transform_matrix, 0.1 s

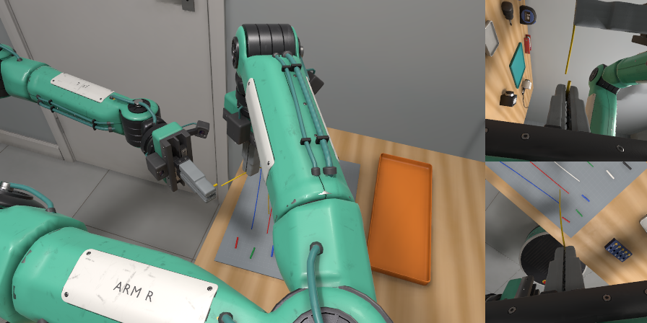R 365 -482 1017, -7 4 -100, -56 -83 0, 1. L 292 -432 1014, -54 -84 0, 1 0 100, 3. Camera -70 -609 1506, 65 21 -73, 32 -95 1
right matrix: 0.824 -0.563 -0.071 0.365 -0.561 -0.827 0.044 -0.482 -0.084 0.003 -0.996 1.017; gripper: 0.001
left matrix: 0.841 0.011 -0.541 0.292 -0.541 -0.004 -0.841 -0.432 -0.012 1.000 0.002 1.014; gripper: 0.003

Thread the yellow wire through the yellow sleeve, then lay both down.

right matrix: 0.824 -0.562 -0.074 0.359 -0.560 -0.827 0.049 -0.478 -0.088 0.001 -0.996 1.017; gripper: 0.004
left gripper: 0.005
